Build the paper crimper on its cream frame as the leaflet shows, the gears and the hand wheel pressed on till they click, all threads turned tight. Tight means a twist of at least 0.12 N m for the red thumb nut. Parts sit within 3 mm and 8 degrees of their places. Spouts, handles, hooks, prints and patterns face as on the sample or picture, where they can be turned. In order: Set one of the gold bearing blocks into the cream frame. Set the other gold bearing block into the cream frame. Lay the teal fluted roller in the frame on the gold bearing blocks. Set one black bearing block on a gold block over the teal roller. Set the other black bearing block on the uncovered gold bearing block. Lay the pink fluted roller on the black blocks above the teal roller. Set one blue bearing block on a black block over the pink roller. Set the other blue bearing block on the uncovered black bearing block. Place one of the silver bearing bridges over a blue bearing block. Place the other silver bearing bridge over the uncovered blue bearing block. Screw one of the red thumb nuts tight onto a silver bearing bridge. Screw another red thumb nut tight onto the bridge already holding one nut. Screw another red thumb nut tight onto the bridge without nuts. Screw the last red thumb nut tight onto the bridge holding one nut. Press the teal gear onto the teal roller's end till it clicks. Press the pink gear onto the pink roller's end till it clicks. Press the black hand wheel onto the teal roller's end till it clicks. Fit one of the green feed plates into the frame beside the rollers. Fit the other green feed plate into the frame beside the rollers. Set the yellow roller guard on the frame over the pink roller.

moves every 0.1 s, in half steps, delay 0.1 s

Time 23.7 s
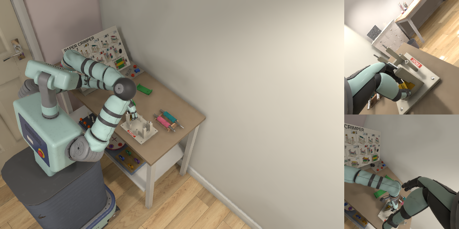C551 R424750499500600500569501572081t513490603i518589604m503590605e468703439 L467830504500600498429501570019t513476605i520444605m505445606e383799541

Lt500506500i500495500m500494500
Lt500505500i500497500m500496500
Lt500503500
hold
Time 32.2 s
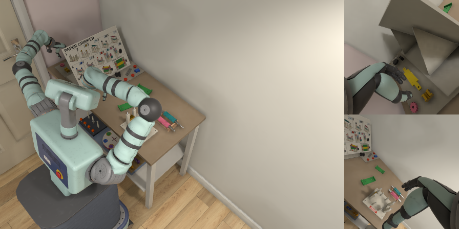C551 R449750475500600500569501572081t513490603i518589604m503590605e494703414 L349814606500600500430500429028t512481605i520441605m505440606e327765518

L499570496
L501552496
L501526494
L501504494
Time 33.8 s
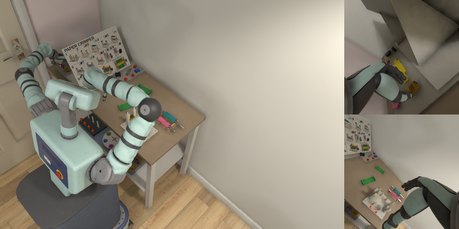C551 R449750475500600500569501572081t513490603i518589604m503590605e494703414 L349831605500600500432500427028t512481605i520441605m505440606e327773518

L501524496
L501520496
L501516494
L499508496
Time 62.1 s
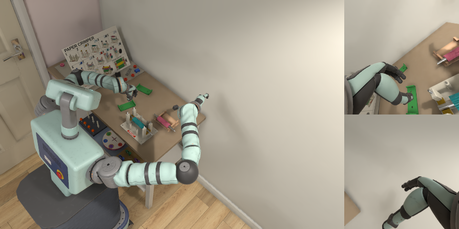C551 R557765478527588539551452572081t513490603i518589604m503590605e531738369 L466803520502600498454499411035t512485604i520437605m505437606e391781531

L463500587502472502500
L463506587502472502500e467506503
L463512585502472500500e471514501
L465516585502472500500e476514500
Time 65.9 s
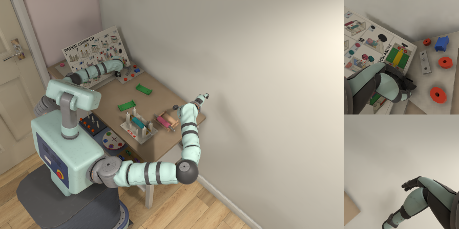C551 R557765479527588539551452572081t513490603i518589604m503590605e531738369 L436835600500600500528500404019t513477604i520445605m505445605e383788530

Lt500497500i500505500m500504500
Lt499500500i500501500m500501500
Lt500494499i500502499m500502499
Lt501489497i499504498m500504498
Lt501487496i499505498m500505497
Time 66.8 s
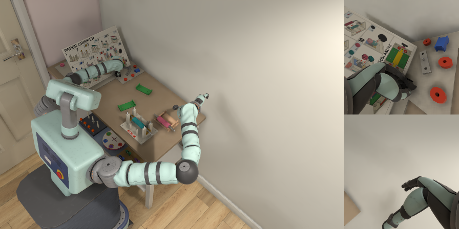C551 R557765479527588539551452572081t513490603i518589604m503590605e531738369 L436836600500600500528500404015t513475604i520447605m506447604e383788530

hold
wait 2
L499496496
hold
hold
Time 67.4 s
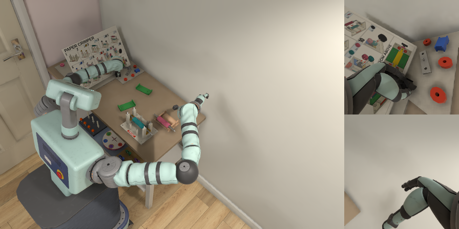C551 R557765479527588539551452572081t513490603i518589604m503590605e531738369 L436835600500600500528500404015t513475604i520447605m505447605e383788530

L497472493502502500500
L496452487502508500500
L495454469500520500500
L496464449498530500500
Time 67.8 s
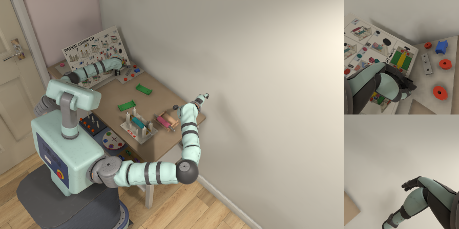C551 R557765479527588539551452572081t513490603i518589604m503590605e531738369 L436829598500600501523501403015t513475604i520447605m505447605e380787531

L498472441498534500500e445492503
L502476441500534500500
L505480446500536500500
L509482449498536500500
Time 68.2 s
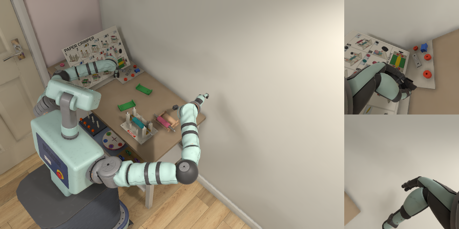C551 R557765478527588539551452572081t513490603i518589604m503590605e531738369 L436824586500600501498501400015t513475604i520448605m505447605e367786531

L509484449498536500500
L509484449498536500500
L510484451498536500500
L512484453500536500500
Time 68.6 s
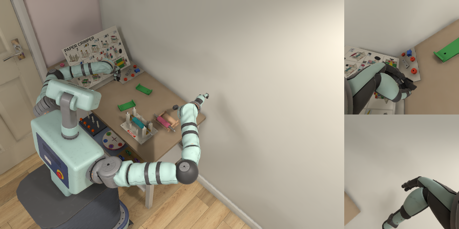C551 R557765479527588539551452572081t513490603i518589604m503590605e531738369 L438821575500600500470501405015t513475604i520448605m505447605e360784531

L514486456500536500500
L511486457498534500500
L511486457498534500500
L514488456500536500500
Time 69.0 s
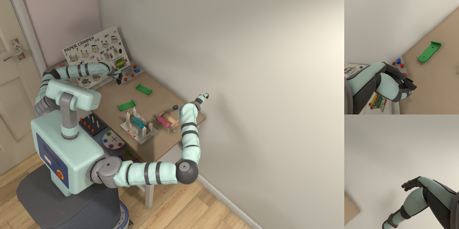C551 R557765479527588539551452572081t513490603i518589604m503590605e531738369 L441818565500600500446500416015t513475604i520448605m505447605e356783530

L513488458500536500500
L513486458498536500500
L515486458498536500500
L515488460500534500500
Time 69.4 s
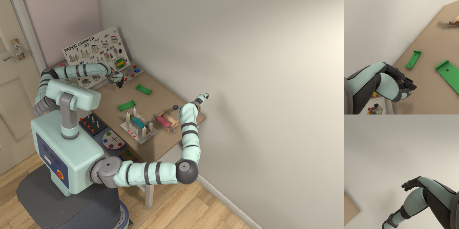C551 R557765479527588539551452572081t513490603i518589604m503590605e531738369 L445816556500600500425500434015t513475604i520448605m505447605e354782530

L515488460500534500500
L515488460498536500500
L515488458498536500500
L515488458500534498500
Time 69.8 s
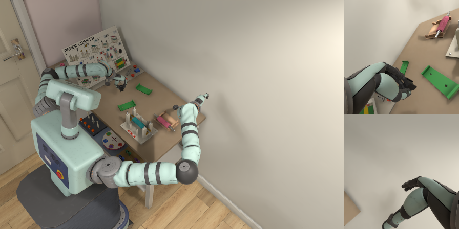C551 R557765479527588539551452572081t513490603i518589604m503590605e531738369 L449814546500600500408500461015t513475604i520448605m505447605e355782530

L515488460500534498500
L515488460500536500500
L515488458500536500500
L515488458500534500500
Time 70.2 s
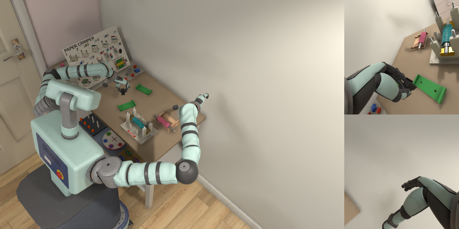C551 R557765479527588539551452572081t513490603i518589604m503590605e531738369 L452812538501600500401501484015t513475604i520448605m505447605e356783530

L517488458498534502500
L517486458498536500500
L518486456500536500500
L518486454500536500500
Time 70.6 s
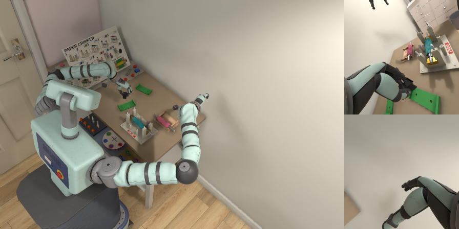C551 R557765479527588539551452572081t513490603i518589604m503590605e531738369 L456810529500600500401500511015t513475604i520448605m505447605e361784531

L518486454500534500500
L518486454500534500500
L518486452500536500500
L520484451498536500500
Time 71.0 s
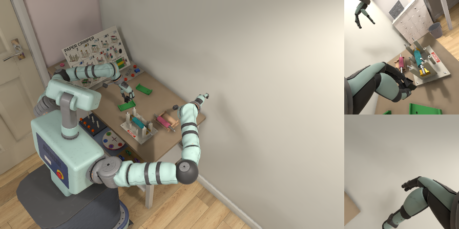C551 R557765478527588539551452572081t513490603i518589604m503590605e531738369 L461808519500600500407500537015t513475604i520448605m505447605e369784532

L521482449498534500500
L519480448500534500500
L515482450500534500500
L512490453500530500500
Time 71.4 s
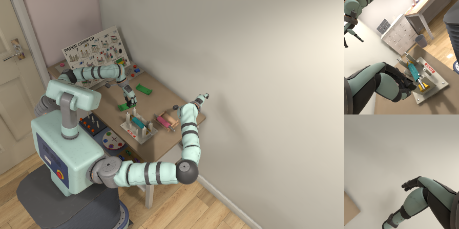C551 R557765478527588539551452572081t513490603i518589604m503590605e531738369 L466804507500600500423500564015t513475604i520448605m505447605e381783532

L505514472500518500500
L499534492e506532489
L498526500
hold
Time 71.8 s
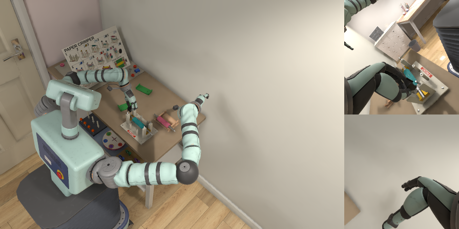C551 R557765478527588539551452572081t513490603i518589604m503590605e531738369 L467809503500600500428500570015t513475604i520448605m505447605e384786531

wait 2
L498498498
L498502500
L498504500498500500500
L498504500
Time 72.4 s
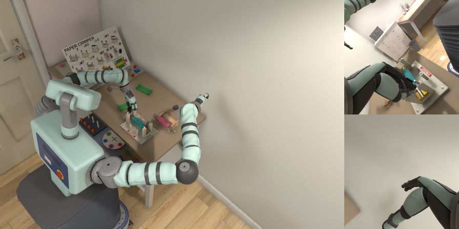C551 R557765478527588539551452572081t513490603i518589604m503590605e531738369 L467809503500600500428500569015t513475604i520448605m505447605e383788530

L496504499500500502500
L496506499
L498506500
L498506498
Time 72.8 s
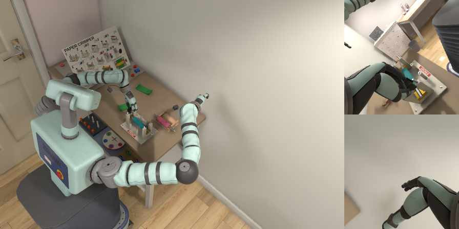C551 R557765478527588539551452572081t513490603i518589604m503590605e531738369 L467812503499600499428500569015t513475604i520448605m505447605e383789530

L498508498
L498508500
L498508500
L498508498
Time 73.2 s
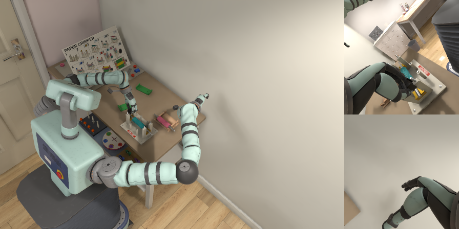C551 R557765478527588539551452572081t513490603i518589604m503590605e531738369 L467813503499600499428500569015t513475604i520448605m505447605e383790530

L498508498
L498506500
L498506500
L498508498
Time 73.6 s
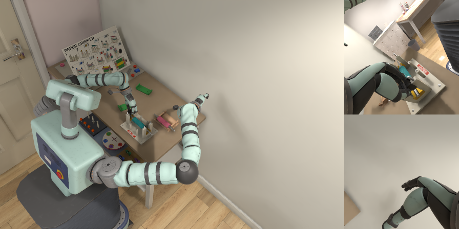C551 R557765478527588539551452572081t513490603i518589604m503590605e531738369 L467816503499600499428500569015t513475604i520448605m505447605e383791529

L498508498
L498506500
L498506500
L498508498
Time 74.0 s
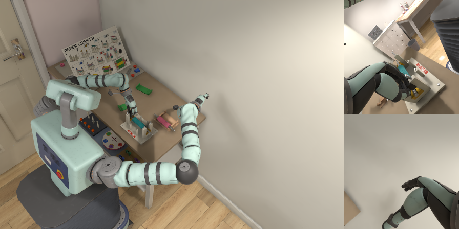C551 R557765478527588539551452572081t513490603i518589604m503590605e531738369 L467818503499600499428500569015t513475604i520448605m505447605e382793529

L498508498
L498506500
L498506500
L498508500
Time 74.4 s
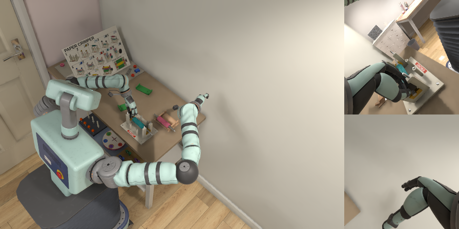C551 R557765478527588539551452572081t513490603i518589604m503590605e531738369 L467820503499600499428500569015t513475604i520448605m505448605e382794528

L498508500
L498506498
L498504498
hold
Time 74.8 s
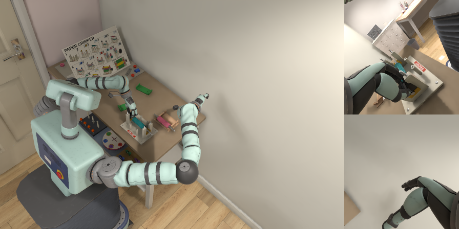C551 R557765478527588539551452572081t513490603i518589604m503590605e531738369 L467823503499600499428500569015t513475604i520448605m505448605e382795528

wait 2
Lt501491498i499505499m500504499
Lt500497500i500502500m500501500
Lt500501500i500499500m500499500
Lt500501500i500499500m500499500
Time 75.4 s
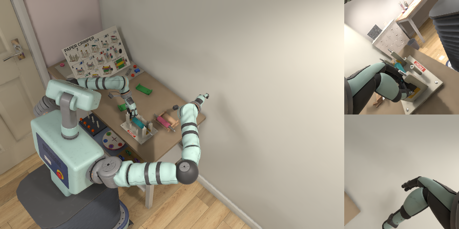C551 R557765478527588539551452572081t513490603i518589604m503590605e531738369 L467823503499600499428500569017t513476604i520447606m505447605e382796528

Lt500502500i500498500m500498500
Lt500502500i500497500m500497500
Lt500503500i500497500m500497500
Li500496500m500497500
Lm500497500
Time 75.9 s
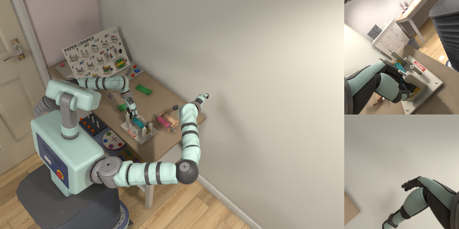C551 R557765478527588539551452572081t513490603i518589604m503590605e531738369 L467823503499600499428500569023t512479604i520444605m505443605e382796528

hold
Li500499500
hold
hold
L498468500
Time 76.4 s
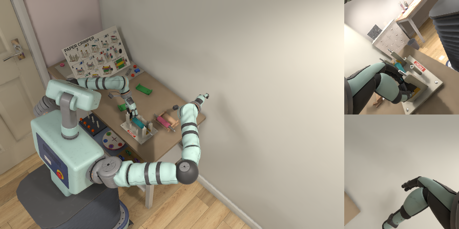C551 R557765478527588539551452572081t513490603i518589604m503590605e531738369 L467823503499600499428500569027t512480604i520441606m505441605e382796528

L496440501
L483432517502494500500
L470434535504488503500
L455442553504482503500
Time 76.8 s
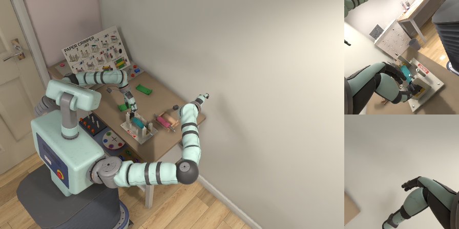C551 R557765478527588539551452572081t513490603i518589604m503590605e531738369 L465811506499600500426499567027t512480604i520441606m505441605e381789530

L444452568503476505500e445464511
L441462573505474507500
L443464574505474507500
L445466572505472507500
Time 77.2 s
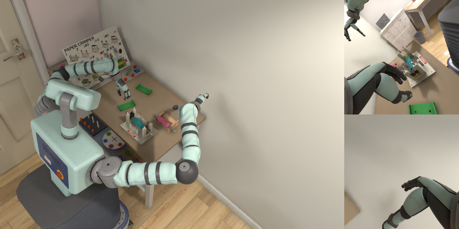C551 R557765479527588539551452572081t513490603i518589604m503590605e531738369 L453802521495600503415494552027t512480604i520441606m505441605e369780533

L448466570507470507500
L448466570505470509500
L450466571505470509500
L452464571505470509500
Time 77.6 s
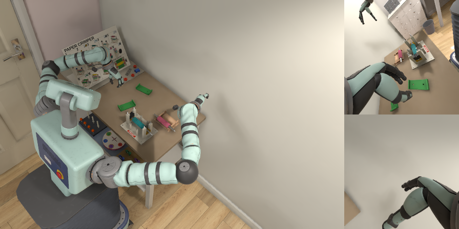C551 R557765478527588539551452572081t513490603i518589604m503590605e531738369 L441795538488599504406488531027t512480604i520441606m505441605e357770533

L453464571505470509500
L455462572505470509500
L456460570503470509500
L455460572503470509500
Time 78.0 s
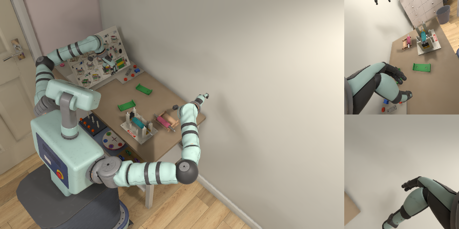C551 R557765479527588539551452572081t513490603i518589604m503590605e531738369 L430787554481598503402481509027t512480604i520441606m505441605e352762531

L457458572503470509500
L457456574502470511500
L459454574502472511500
L461452575503472509500
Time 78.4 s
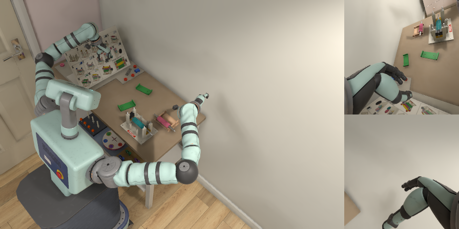C551 R557765479527588539551452572081t513490603i518589604m503590605e531738369 L419776573474596497405473483027t512480604i520441606m505441605e354755532

L461452575503474509500
L464452571501478508500
L469454566501480506500
L475462553503484507500
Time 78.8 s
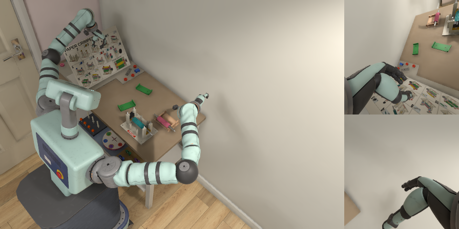C551 R557765479527588539551452572081t513490603i518589604m503590605e531738369 L410766590470595491411469467027t512480604i520441606m505441605e366748533

L481474539501490506500
L491484519502496502500
hold
hold
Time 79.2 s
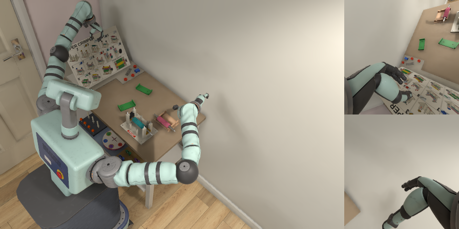C551 R557765479527588539551452572081t513490603i518589604m503590605e531738369 L408763595469594489413467462027t512480604i520441606m505441605e374744533

L499498496502500502500
hold
B500505497
B499515493
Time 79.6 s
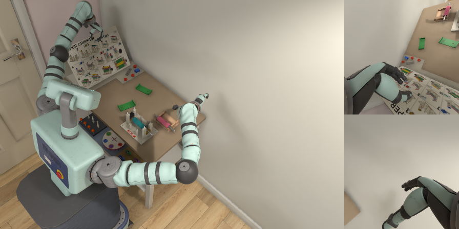C551 R557765478527588539551452572081t513490603i518589604m503590605e531738369 L408763595468594490414467462027t512480604i520441606m505441605e374744533

B498525489
B497534484
B496543480
L494500501 B496551477
